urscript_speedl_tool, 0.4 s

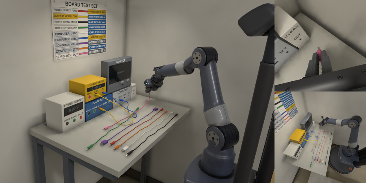R 100 484 1473, -29 74 61, 90 0 43, 9. Base. Camera 569, 2 32 95, 100 -6 0

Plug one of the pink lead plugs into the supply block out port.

speedl(in_tool([0.018, -0.029, 0.033, 0.50, 0.01, -0.54]), a=5)
rq_move(255)
set_base([0.000, 0.000, 0.000])
